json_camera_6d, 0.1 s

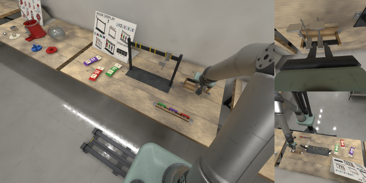R 404 -55 756, 25 11 96, -87 -41 27, 26. Base. Camera 693, 0 -56 -83
{"arm": {"position": [0.404, -0.055, 0.756], "rotation": [-0.423, 0.906, 0.003, -0.871, -0.407, 0.274], "gripper": 0.026}, "base": [0.000, 0.000, 0.000]}

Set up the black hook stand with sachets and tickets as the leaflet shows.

{"arm": {"position": [0.407, -0.048, 0.774], "rotation": [-0.423, 0.906, 0.004, -0.871, -0.408, 0.274], "gripper": 0.026}, "base": [0.000, 0.000, 0.000]}
